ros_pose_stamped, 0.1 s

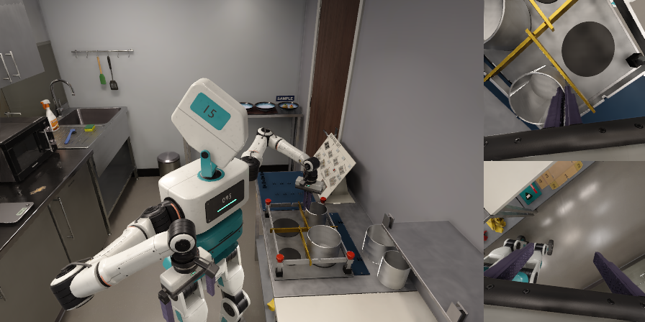R 330 -330 310, 0 0 -100, 0 -100 0, 128. L 217 508 107, 0 0 -100, -97 -24 0, 4. Base. Camera 781 -631 1046, -58 66 -47, 75 66 -1
right_pose: {position: {x: 0.3297, y: -0.3299, z: 0.3105}, orientation: {x: -1.000, y: 0.000, z: 0.000, w: 0.001}}
right_gripper: {position: 0.1280}
left_pose: {position: {x: 0.2174, y: 0.5085, z: 0.1071}, orientation: {x: -0.786, y: 0.618, z: -0.003, w: 0.000}}
left_gripper: {position: 0.0041}
base: {forward: 0.0000, left: 0.0000, turn_left: 0.000}

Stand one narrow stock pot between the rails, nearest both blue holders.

right_pose: {position: {x: 0.3296, y: -0.3303, z: 0.3104}, orientation: {x: -1.000, y: 0.000, z: 0.000, w: 0.001}}
left_gripper: {position: 0.0260}
